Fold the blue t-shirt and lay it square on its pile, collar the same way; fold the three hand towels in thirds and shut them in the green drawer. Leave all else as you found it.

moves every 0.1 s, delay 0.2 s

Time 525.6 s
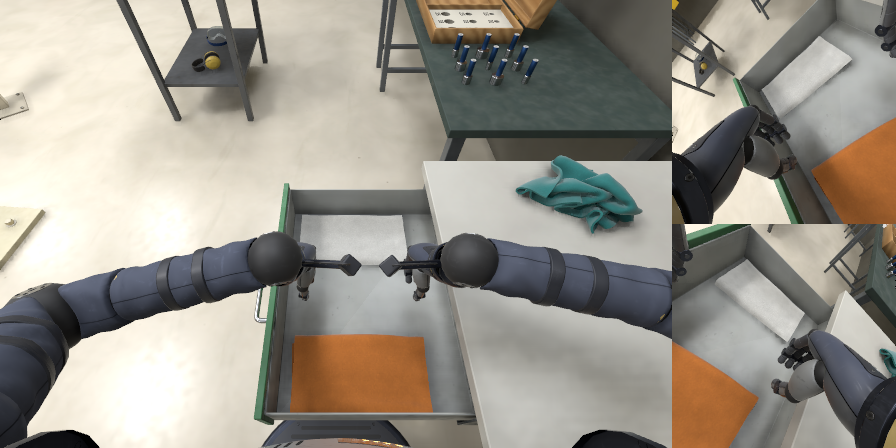C555 R540644317500598479493521598026t515526624i521567625m504567625r488568622l472569609e619584276 L486644318500598478493478403026t515474624i521433626m504432625r487432622l473430609e405601285 E500554

hold
hold
hold
R501487499502503500500t500498500i500503500m500503500r500502500l500503500 L498489499503499500500t500504500i500495500m500496500r500495500l500496500
R504473500503507499500 L496477501505498500500t500510500i500490500m500490500r500489500l500490500
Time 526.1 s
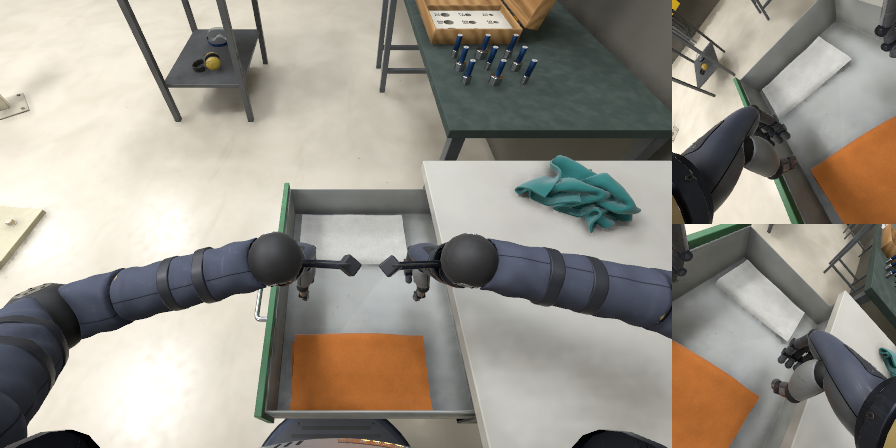C554 R540644318500598479493521598026t515526624i521567625m504567625r488568622l472569609e619584277 L486644318500598479493479403026t515474624i521433626m504432625r487432622l473430609e405601285 E500554

R507462500505510499500t500498500 L494468502507496500500
R510458500506512499500 L494463502509496501500
R514464501505513498500 L494466503509497501500
R518473502504514498500 L494472504508498500500i500499500
R523481504503516499500e508488497 L494477506506500500500e495489507
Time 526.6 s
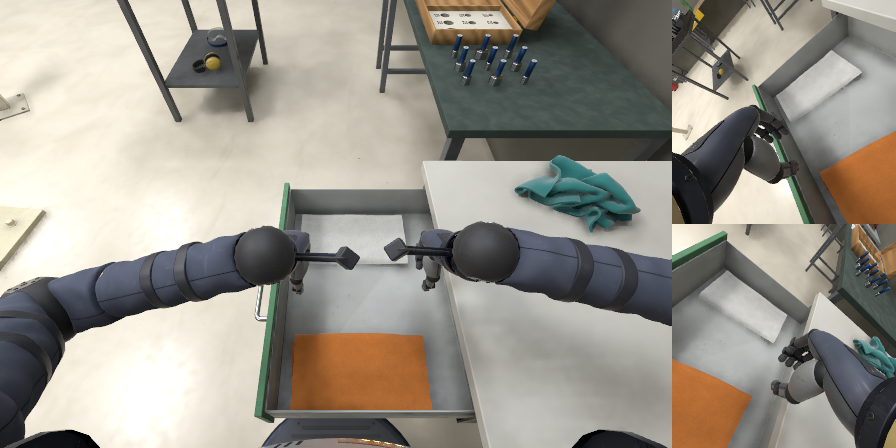C554 R543629318498599487507513599031t515524624i521570625m504570625r488570622l472572609e621581278 L484631319500599489497490401045t515483624i521423626m504423625r487422622l472420609e405599287 E500554

R528484506502517499500 L494480508505502500500e494488506
R534486507502518498500 L494482509505502500500e494489504
R539488508502518498500 L495484510504502500500
R542489510502517499500 L495486511504502500500
R544491510502517499500 L495487511505502500500
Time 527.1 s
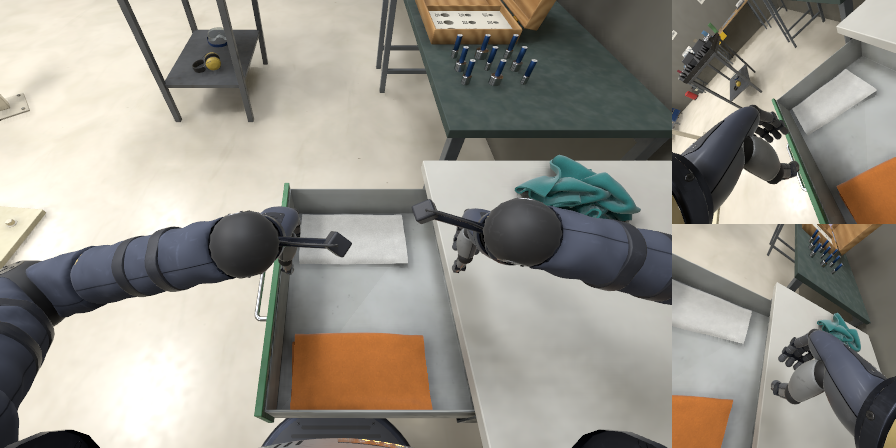C554 R559617321498600494541506591031t515524624i521570625m504570625r488570622l472572609e627573273 L480617324501600503497503400046t515484624i521422626m504422625r487421622l472420609e401592291 E500554

R544493511502518498500 L495487511505502500500
R543494511502518498500 L495488511504502500500
R540496511502517498500 L495490510504502500500
R537498511502517498500 L495490509505502500500
R534499511502518498500 L495490509504502499500
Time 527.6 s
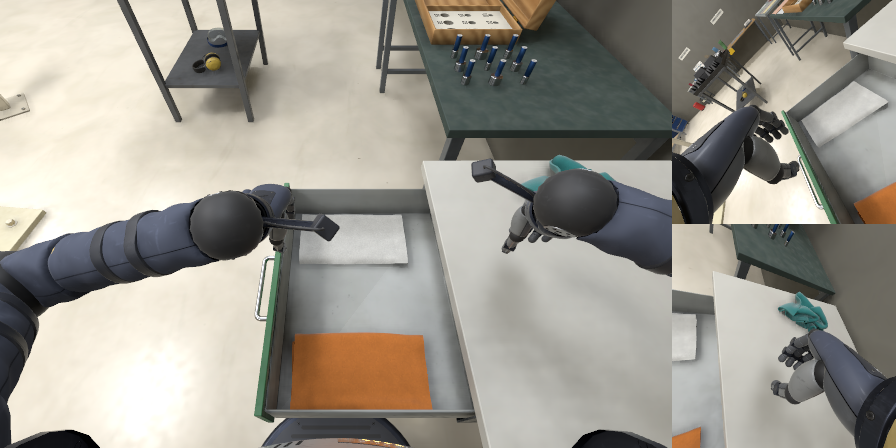C554 R581613327499600498566503575031t515524624i521570625m504570625r488570622l472572609e633566265 L478611330501600510493510401046t515484624i521422626m504422625r487421622l472420609e398589291 E500554

R532500510501518499500 L495491509503501499500
R530501511500517499500e500496502 L495491509502501500500
R529501511500517499500 L495491509502501500500
R528502512501518499500 L495491510503501500500
R527503511500518499500 L494491510503501500500
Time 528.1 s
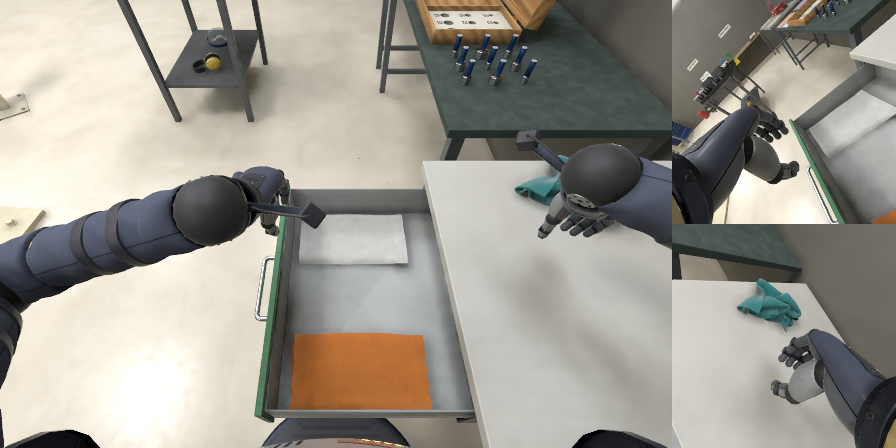C554 R600613333501600500587500549031t515524624i521570625m504570625r488570622l472572609e634564263 L475606335502599516490516402046t515484624i521422626m504422625r487421622l472420609e395586290 E500554

R527502512500518499500 L495491509502501499500
R527502513501518499500 L495493508502501499500
R527504512501517498500 L496494507503501500500
R527505512500517498500 L496494506503501500500
R528505513500518499500 L497495505502501500500
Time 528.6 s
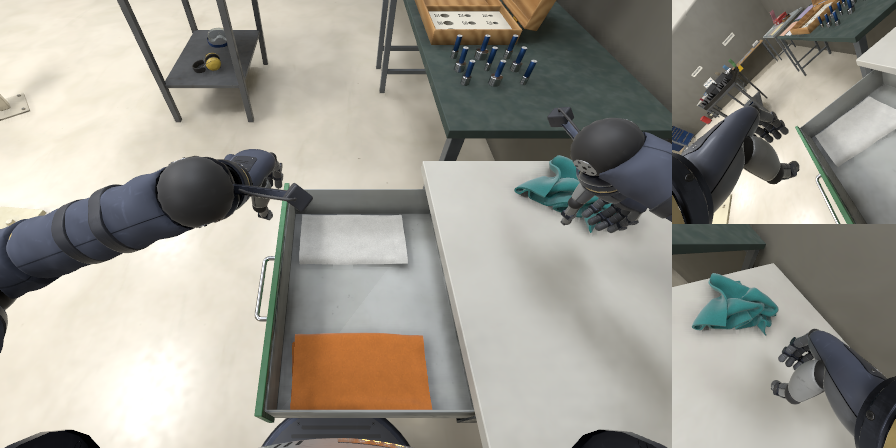C554 R615614340501600500599499517031t515524624i521570625m504570625r488570622l472572609e632566267 L472601340503598521488521403046t515484624i521422626m504422625r487421622l472420609e392583289 E500554

R528505513500518499500 L498496504502501499500
R529506514501517499500 L498498502502501499500
R531509514501517499500 L499499501502501500500
R533516514500517499500
R533522515500515499500e485505521
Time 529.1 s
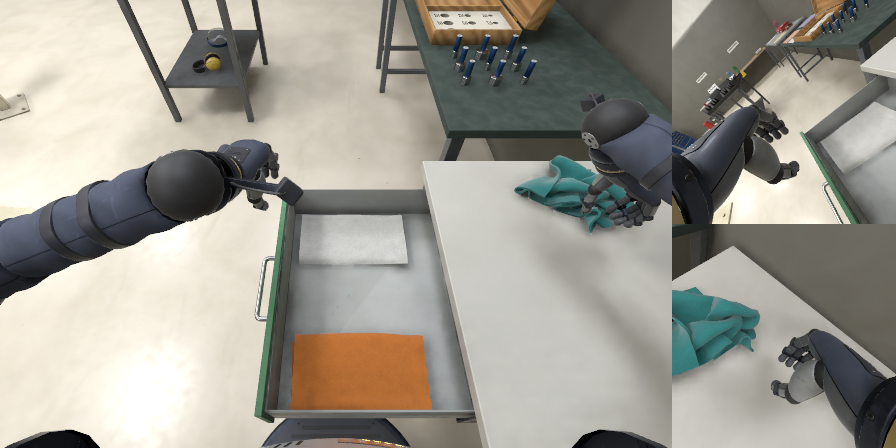C554 R630617347503600499599497483031t515524624i521570625m504570625r488570622l472572609e627570274 L471599343504597525487525404046t515484624i521422626m504422625r487421622l472420609e390582288 E500554

R527521512500512499500
R518515508501508499500
R508508504501504500500
hold
R500500500
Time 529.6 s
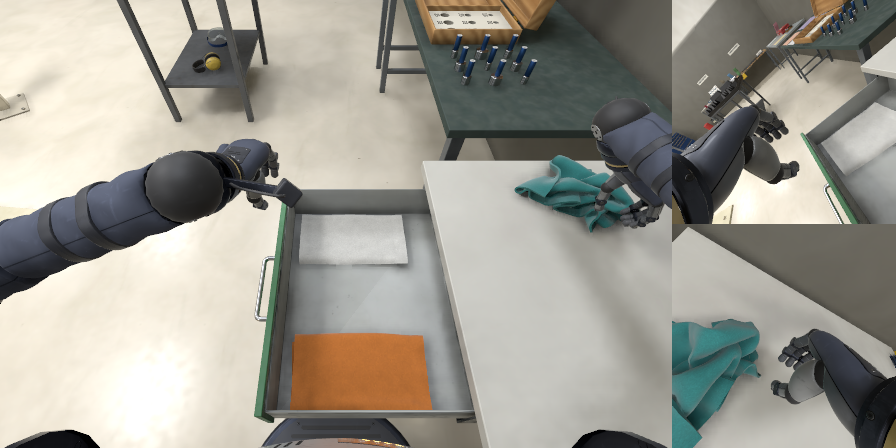C554 R646627353503600498591496459031t515524624i521570625m504570625r488570622l472572609e620572284 L471599343504597526486526404046t515484624i521422626m504422625r487421622l472420609e390582288 E500554

hold
hold
hold
R500504500500499499500t500503500m500499500r500499500l500499500
R500510501500498499500t501508499i500498500m500498500
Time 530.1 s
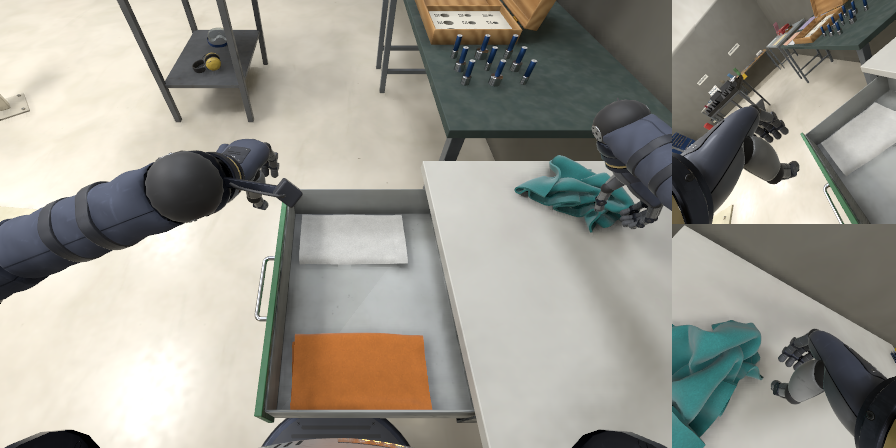C554 R646628354503600499591497458031t515524624i521570625m504570625r488570622l472572609e619573285 L471599343504597526486526404046t515484624i521422626m504422625r487421622l472420609e390582288 E500554

R501515502500498500500t500502500i501500500m500499500
R501518503499497500500t500498500i500498500m500499500
R501520503500497500500
R501520503500498500500t500498500
R502519503
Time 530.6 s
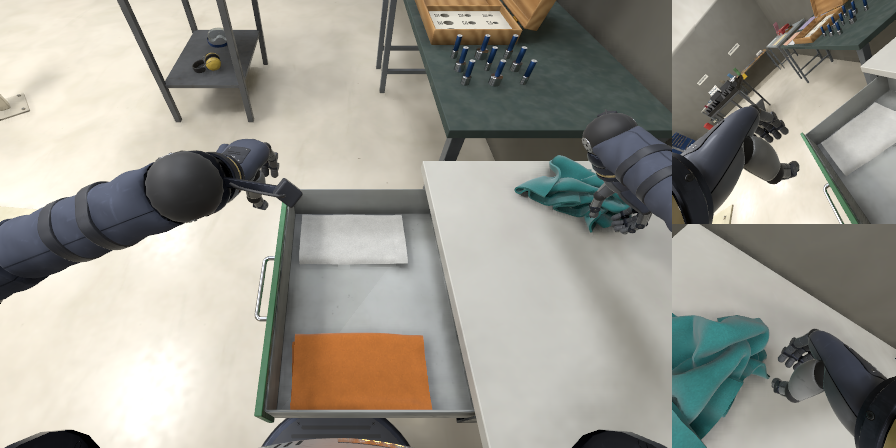C554 R647635355504600498592496462027t515526624i521569625m504568625r488569622l472571609e618575285 L471599343504597526486526404046t515484624i521422626m504422625r487421622l472420609e390582288 E500554

R502519503
R501515503
R500510502
R500505501
hold
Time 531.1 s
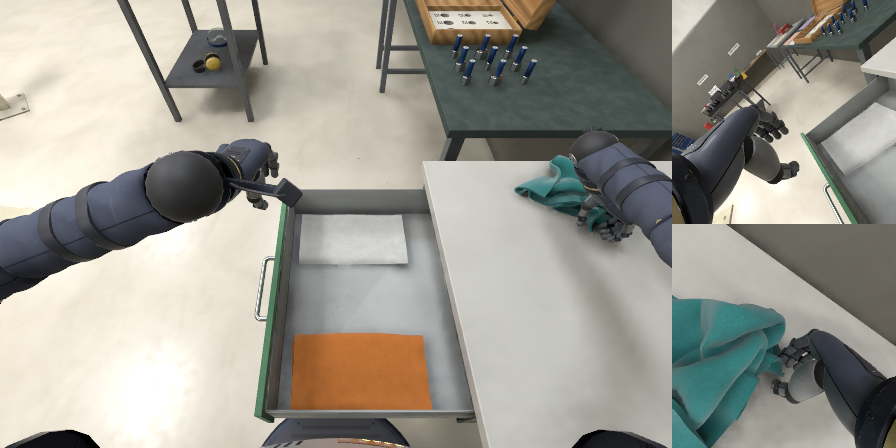C554 R648644357503600498593496463028t515525624i521568625m504568625r488569622l472571609e613579288 L471599343504597526486526404046t515484624i521422626m504422625r487421622l472420609e390582288 E500554

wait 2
Rt500505500i500496500m500495500r500495500l500495500
hold
Ri500496500m500495500r500494500l500495500
Rt500504500i500496500m500495500r500494500l500495500
Ri500496500m500495500r500494500l500495500
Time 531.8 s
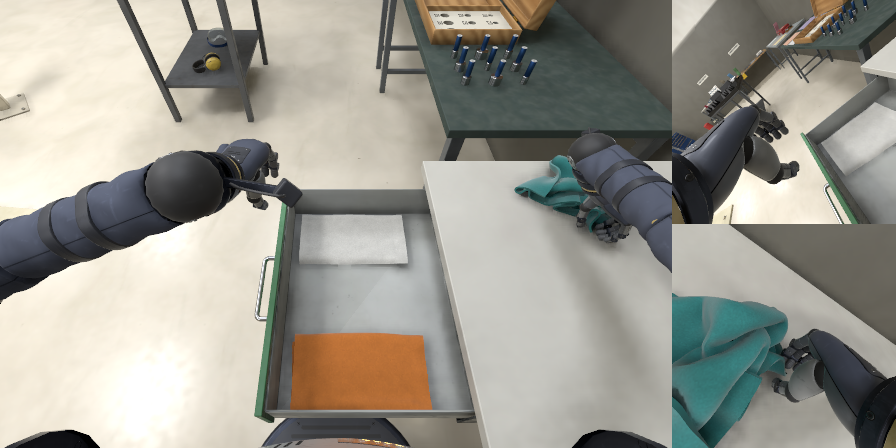C554 R648645357504600498593496463021t515529624i521565625m504565625r488566622l472568609e613579289 L471599343504597526486526404046t515484624i521422626m504422625r487421622l472420609e390582288 E500554

Rt500504500i500496500m500495500r500494500l500495500
Rt500504500i500496500m500495500r500494500l500495500
Rt500504500i500496500m500495500r500494500l500495500
Rt500504500i500496500m500495500r500494500l500495500
Rt500504500i500495500m500495500r500494500l501495500
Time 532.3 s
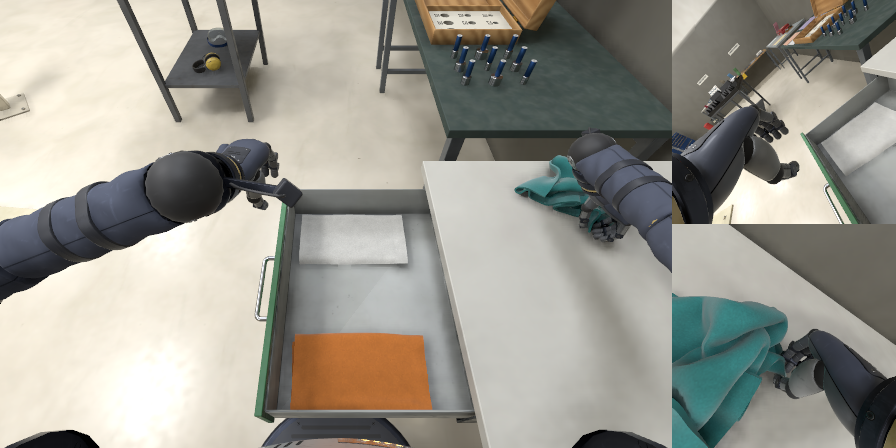C554 R648645357504600498593496463010t515534624i521560625m504557625r488557622l472560609e613579289 L471599343504597526486526404046t515484624i521422626m504422625r487421622l472420609e390582288 E500554

Rt500504500i500495500m500494500r500494499l501495500
Rt500505500i500495500m500494500l500495500
Rt500507499i500494499l500495500
Rt500505500i500493499m500496499r500499500
Rt500506498i500494498
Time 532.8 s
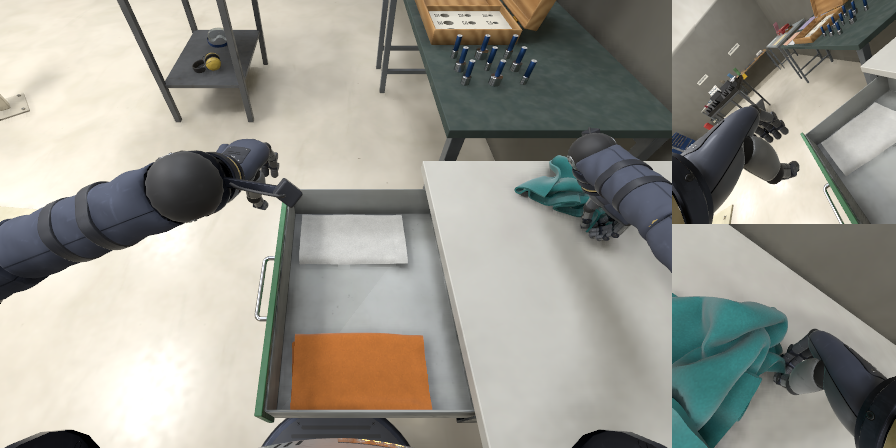C554 R648645357504600498593496463001t515537625i521555626m504551627r488548621l472553609e613579289 L471599343504597526486526404046t515484624i521422626m504422625r487421622l472420609e390582288 E500554

Rt501521493i499489496m501492496
Rt503535484i498482492m502488494
Rt505544476i497476489m502486492
hold
hold
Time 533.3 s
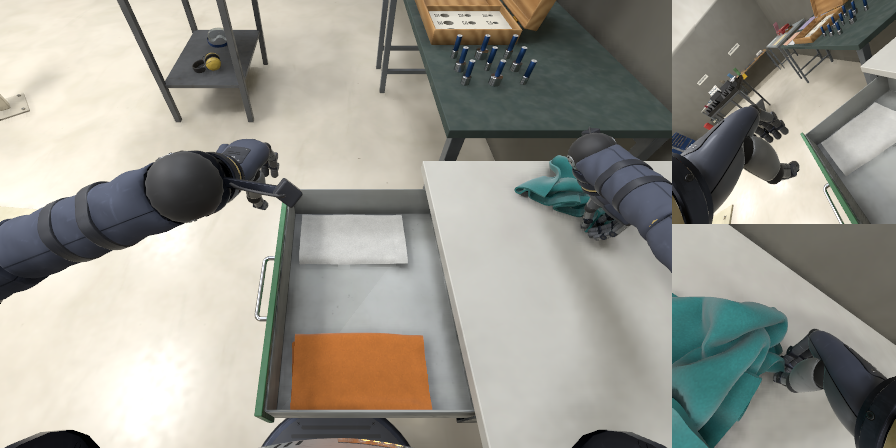C554 R648645357504600498593496463000t516538626i522553626m505550627r488547621l472549609e613579289 L471599343504597526486526404046t515484624i521422626m504422625r487421622l472420609e390582288 E500554

Ri497477488
Rt505543476i497476488
R499501500
hold
hold
hold
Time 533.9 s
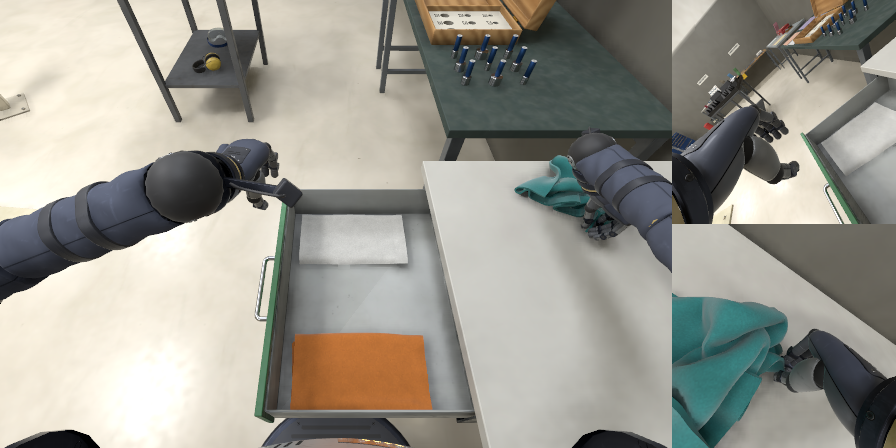C554 R648645357504600498593496463000t516538625i521553626m504549627r488547621l472549609e613579289 L471599343504597526486526404046t515484624i521422626m504422625r487421622l472420609e390582288 E500554

R500493501
R500484501500499499500
R499475501500499498500
R499470502499499497500
R498468502499499497500e507486500
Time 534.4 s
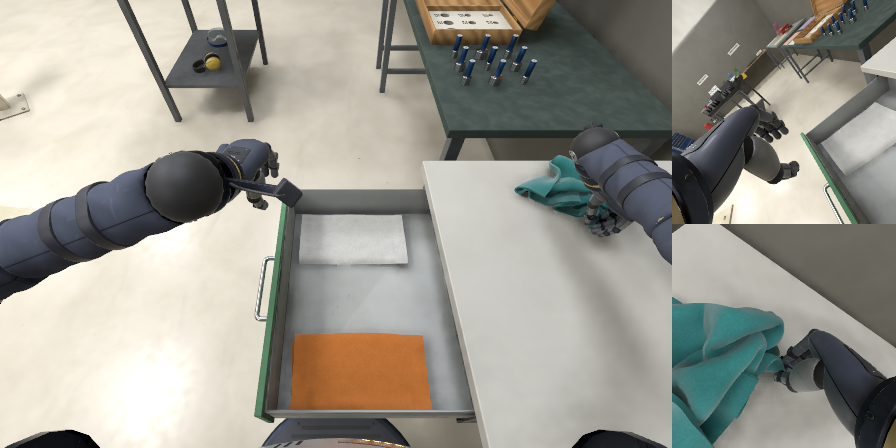C554 R647641357505600498593495464000t515538625i521553626m504549627r488547621l472549609e614578288 L471599343504597526486526404046t515484624i521422626m504422625r487421622l472420609e390582288 E500554

R497468502499498498500e508484499
R497469501499497497500
R496469501499496496500
R493469501498494495500
R491470501498493494500
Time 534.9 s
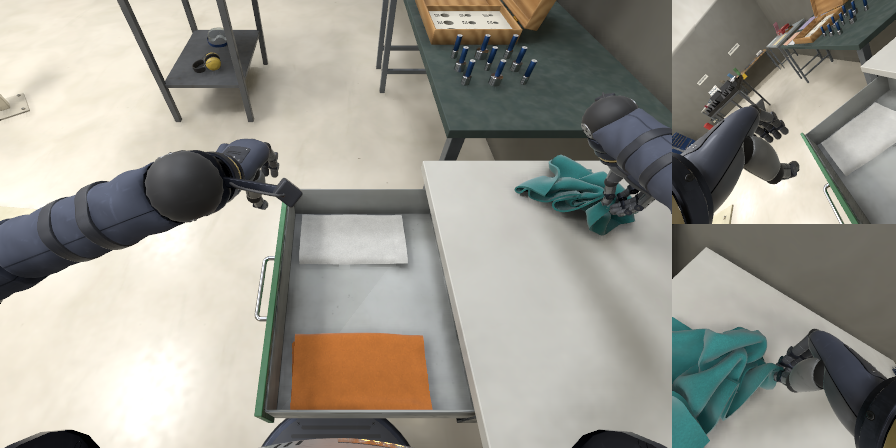C554 R646623358511599497594489467000t516539625i521554626m504549627r488547621l472549609e618571287 L471599343504597526486526404046t515484624i521422626m504422625r487421622l472420609e390582288 E500554

R489470501499493494500
R488470501499493495500
R487470501498493494500
R485471501498493494500
R484471501499492494500e504486499
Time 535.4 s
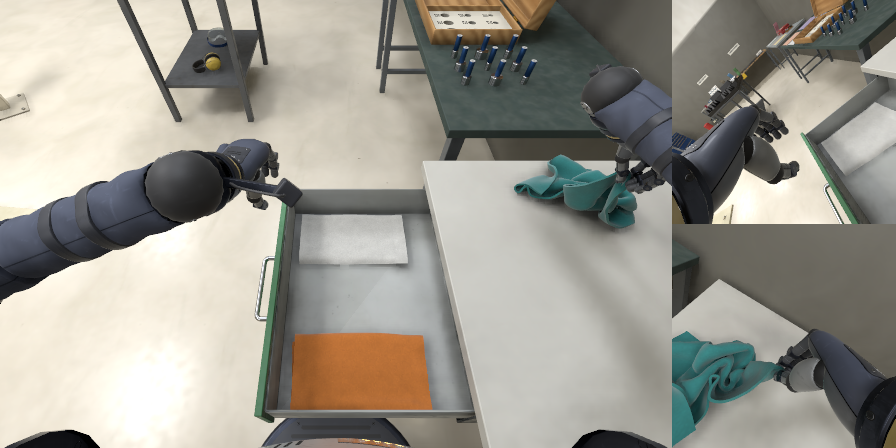C554 R641606359522598497596478480000t516539625i521554627m504549627r488547621l472549609e621567286 L471599343504597526486526404046t515484624i521422626m504422625r487421622l472420609e390582288 E500554

R485471500499492494500e505475501
R485472499499492495500e505469501
R485472499500492495500e505469498
R485472498500492494500e504470498
R485473497500492494500e502469498 Le500501500
